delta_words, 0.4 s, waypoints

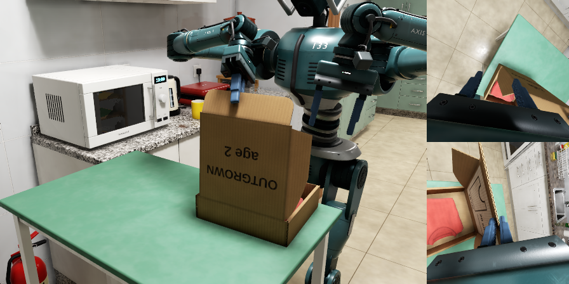R 55 186 876, -10 76 -64, -42 -61 -67, 10. L 241 206 728, -20 98 -6, -93 -17 32, 66. Base. Camera 528, 0 32 95, 100 0 0

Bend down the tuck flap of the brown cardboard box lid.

R right 2 down 11 away 4 tipnear 10 tipleft 7 close 1 L left 1 near 1 tipaway 0 B500500500
